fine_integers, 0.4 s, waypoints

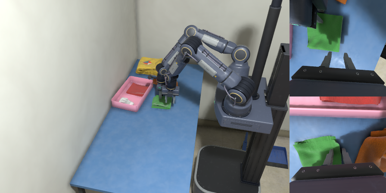R 558 -133 15, 0 3 -100, 3 -100 -3, 27. L 469 -13 72, 3 -9 -100, -99 -11 -2, 39. Base. Camera 223 1352 1159, 24 -76 -60, -96 -27 -3
55850,-13263,1470,-31114,-446,-35,2745,46874,-1297,7174,23005,-20660,1340,3940,0,0,0

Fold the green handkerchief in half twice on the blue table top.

55866,-12934,1380,-31212,-443,-32,2591,46882,-1302,7175,23007,-20661,1336,3940,0,-2,0
